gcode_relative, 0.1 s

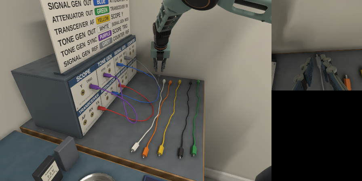R 673 -291 64, 25 -44 -86, -87 -50 0, 22. Camera 235 477 440, 54 -67 -51, -79 -62 -3

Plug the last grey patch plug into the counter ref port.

G91 G1 X0.8 Y-0.2 Z-11.8 A0.0 B0.0 C-0.5 S22.0
